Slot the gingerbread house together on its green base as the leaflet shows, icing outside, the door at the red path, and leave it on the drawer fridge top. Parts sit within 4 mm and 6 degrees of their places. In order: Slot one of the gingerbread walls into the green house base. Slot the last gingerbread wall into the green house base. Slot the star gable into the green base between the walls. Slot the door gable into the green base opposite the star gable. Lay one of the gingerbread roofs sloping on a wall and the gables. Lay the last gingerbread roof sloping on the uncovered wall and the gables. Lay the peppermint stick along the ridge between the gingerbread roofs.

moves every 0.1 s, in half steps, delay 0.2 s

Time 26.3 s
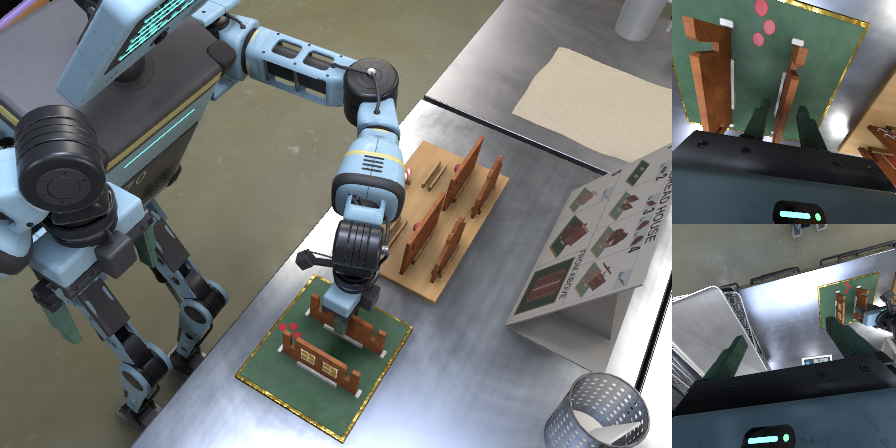C550 R446660349501600499551500586110e381641332 L521746400501600499551500586038e526682476

L518418521500488500500e506450524
L537432541500478500500
L552460560502470502500
L561480572502464502500
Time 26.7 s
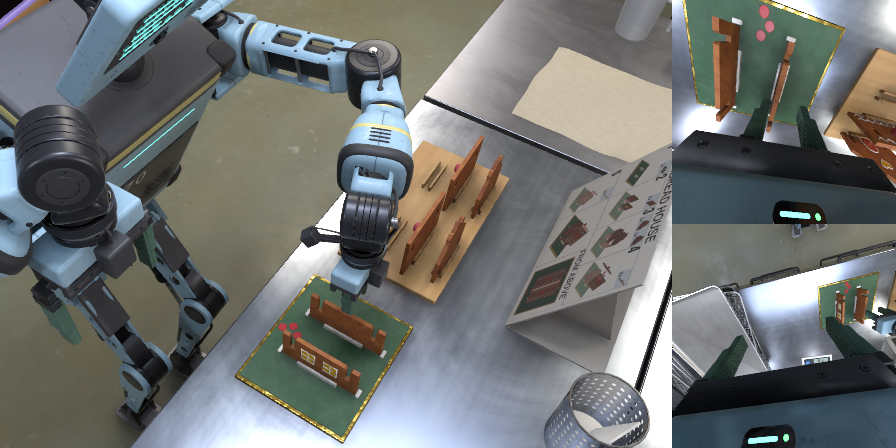C550 R446660349501600499551500586110e381641332 L524732403501600499546500589038e527675479

L563486572500464500500
L563488572500464500500e513488571
L561490570500464500500
L561490570500464500500
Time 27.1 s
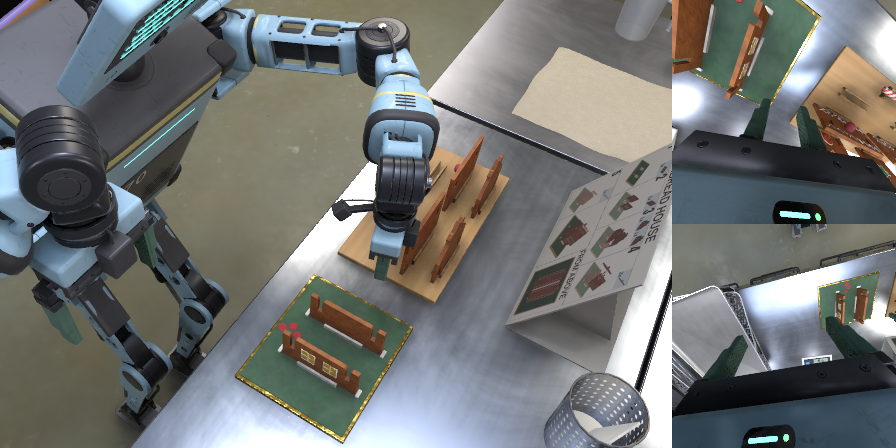C550 R446660349501600499551500586110e381641332 L537728418501600499521500598038e531673493

L561492572502464500500
L563490570502464500500
L563490570500462500500
L561490570500462500500e498494552
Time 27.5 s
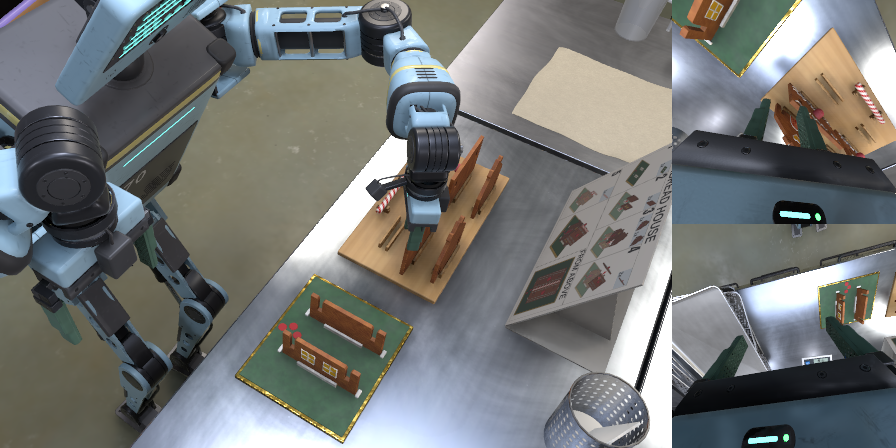C550 R446660349501600499551500586110e381641332 L550725433501600500494500600038e532671507

L563488572500464500500e497494546
L561488570500464500500e497496540
L561490570500464500500e495500540
L561490570502464498500e494498534
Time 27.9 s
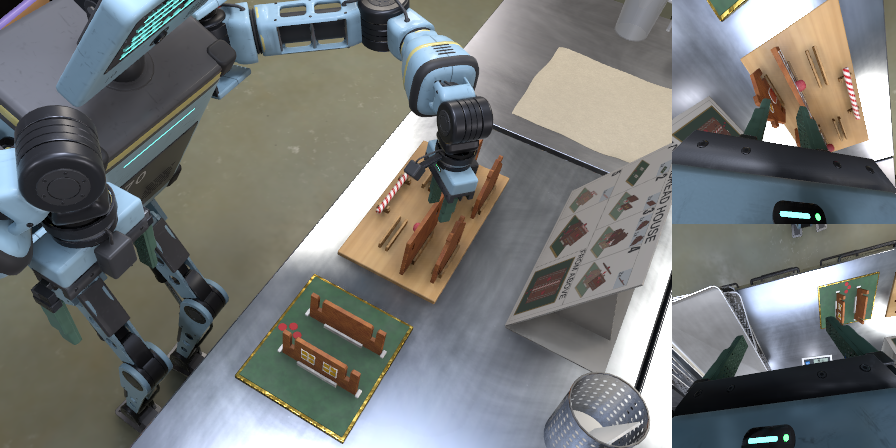C550 R446660349501600499551500586110e381641332 L565723451500600499463501593038e532671520

L563490572502464498500e496496526
L563490570500464500500
L561490570500464500500
L561492570500464500500
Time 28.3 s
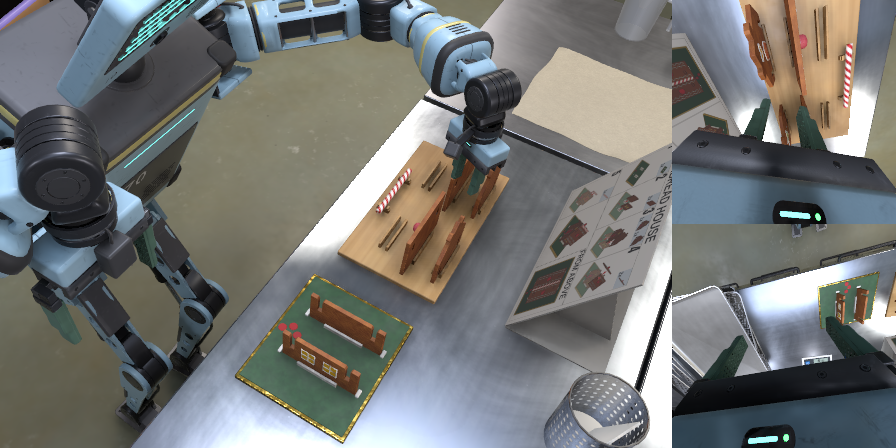C550 R446659349501600499551500586110e381641332 L578720466501600500440501580038e531671527

L563490572500464498500
L561492570502464498500
L557496564502466500500
L539514541500478500500
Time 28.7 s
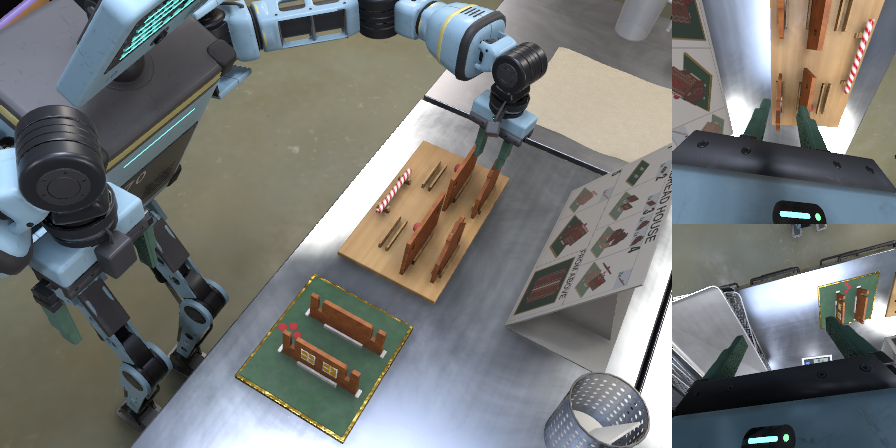C550 R446660349501600499551500586110e381641332 L590719479501600500422501563038e531671529

L520528521500490500500e502508498
L507522508502496498500e498502504
hold
hold
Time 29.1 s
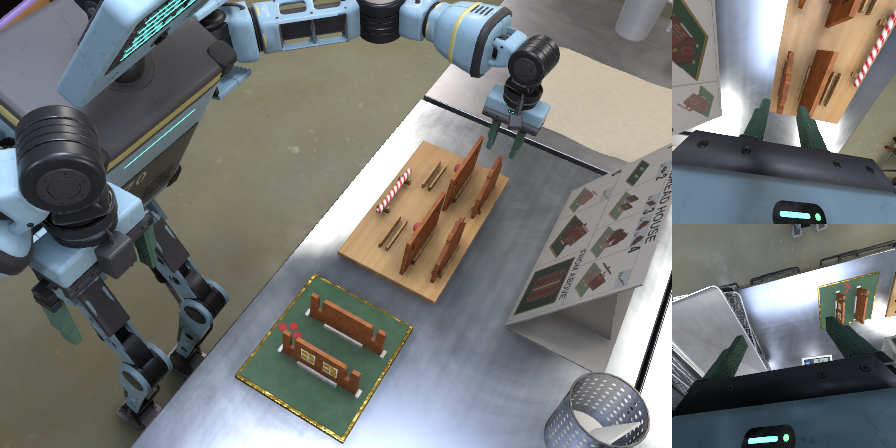C550 R446660349500600499551500586110e381642332 L597723487500600500414500551038e531673528

hold
L500516498498500500500
L498530496
L498538498498502502500
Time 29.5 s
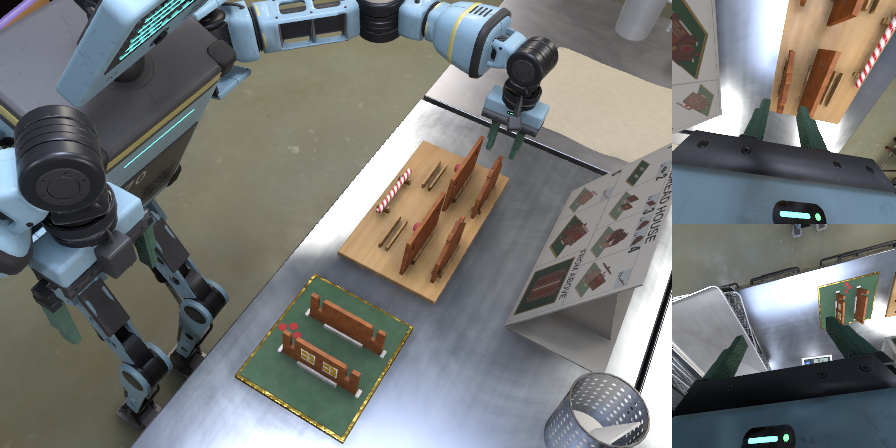C550 R446660349501600499551500586110e381641332 L597723487501600500414501551038e531673528

L498538498
L500536500
L500534500
L500530500
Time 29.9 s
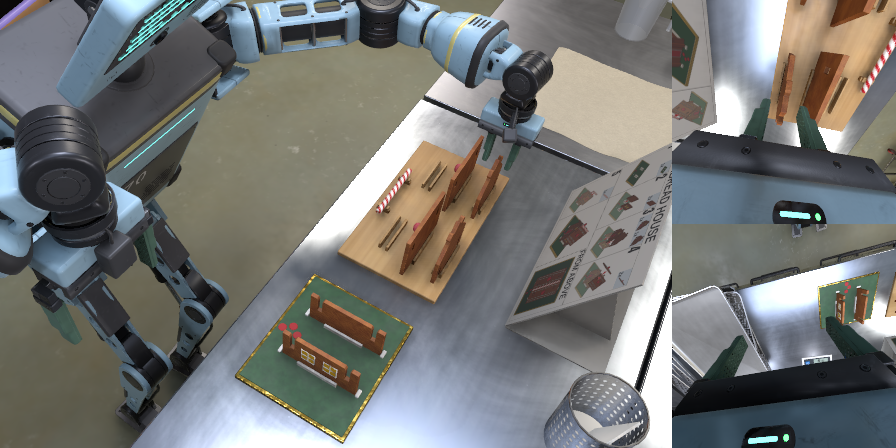C550 R446660349501600499551500586110e381641332 L597732487500600499414501552038e531677529

L498526500
L500514500
L500506500
hold
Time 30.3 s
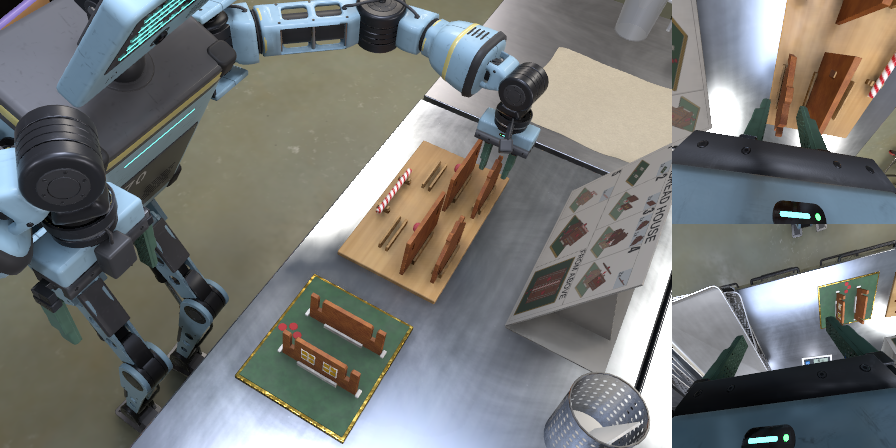C550 R446660349501600499551500586110e381641332 L597737487500600499414501552038e532679529

L500500500500500500470
hold
hold
hold
hold
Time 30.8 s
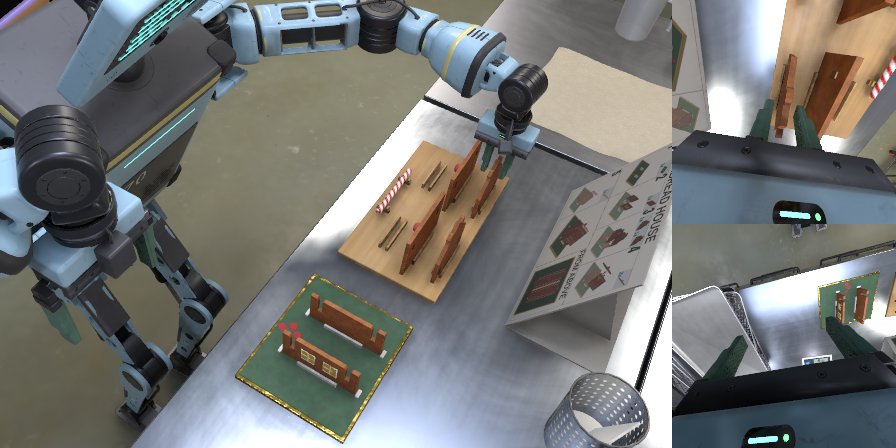C550 R446660349501600499551500586110e381641332 L597737487500600499414501552022e532680529

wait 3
L500488500
L500472500
L500452500
L500436500e498468496
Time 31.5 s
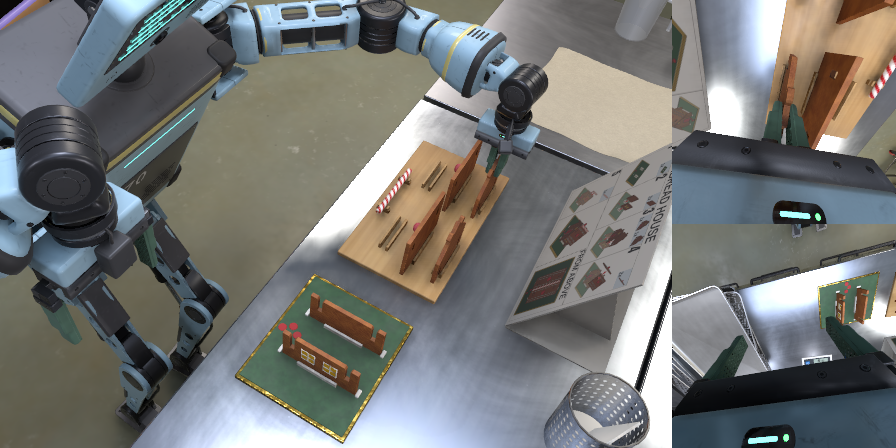C550 R446660349501600499551500586110e381641332 L597736487500600499414501552007e532679529

L500412498e495458492
L496398494500504500500e497454486
L489400481500516500500e497458482
L480416467502528500500e496460476
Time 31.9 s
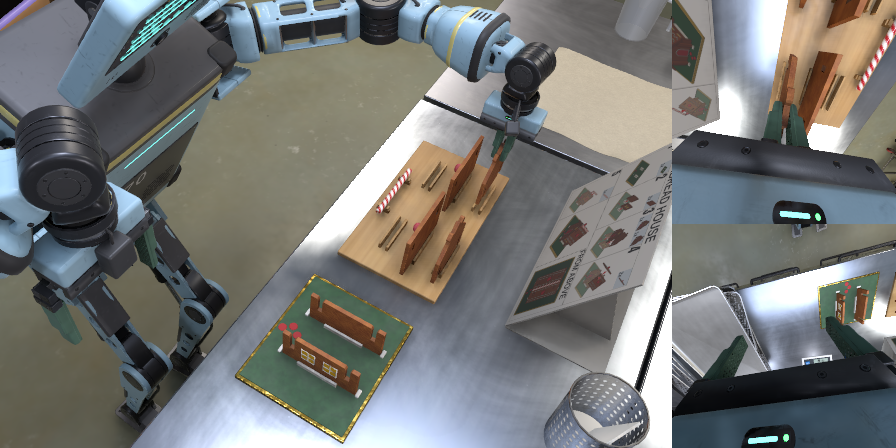C550 R446660349501600499551500586110e381641332 L597720487500600499415501552007e531670527

L473442458502536500500
L469464454500538500500
L469484456500538500500
L471490456500538500500
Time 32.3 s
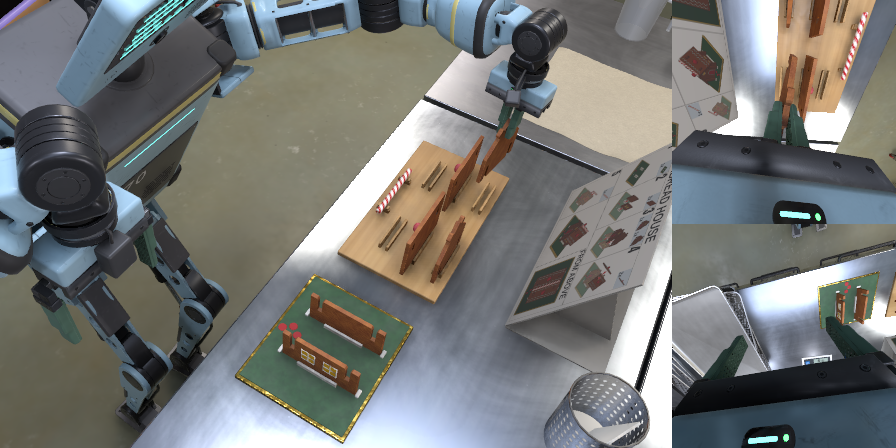C550 R446660349501600499551500586110e381641332 L593704481500600499425501566007e530665524

L471496456500540502500
L469500454500538502500
L469502454500538500500
L471500456500538500500
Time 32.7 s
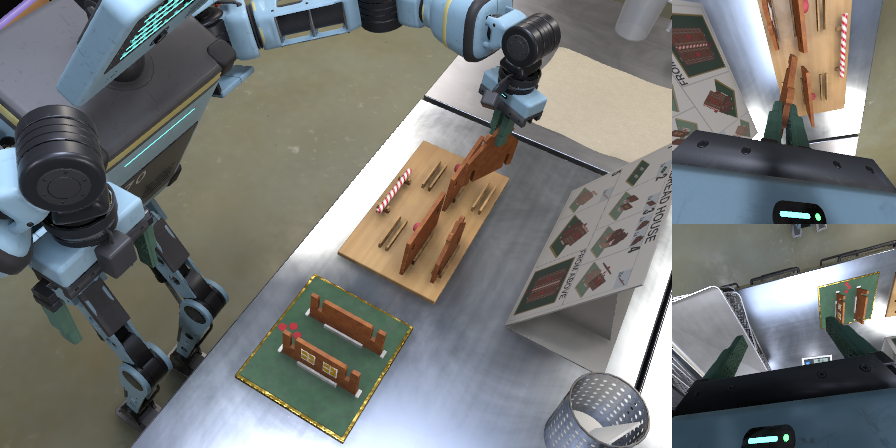C550 R446660349501600499551500586110e381641332 L585702470500600499451500587007e530664521

L471498456500538500500e501494482
L469500456500538502500e499492482
L469500456500538500500
L469500454500540500500
